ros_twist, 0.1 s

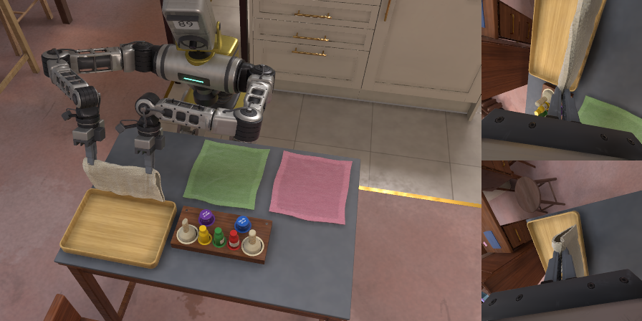R 492 -196 194, 41 5 -91, -91 -10 -41, 4. L 468 -5 195, 42 5 -91, -90 -11 -42, 4. Base. Camera 1197 575 1300, -59 -23 -77, -32 95 -3

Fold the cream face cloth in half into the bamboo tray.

right_twist: {linear: {x: 0.132, y: 0.016, z: -0.011}, angular: {x: 0.02, y: -0.32, z: 0.00}}
right_gripper: {position: 0.004}
left_twist: {linear: {x: 0.135, y: 0.018, z: -0.006}, angular: {x: 0.04, y: -0.28, z: -0.01}}
left_gripper: {position: 0.004}
cmd_vel: {linear: {x: 0.000, y: 0.000}, angular: {z: 0.00}}
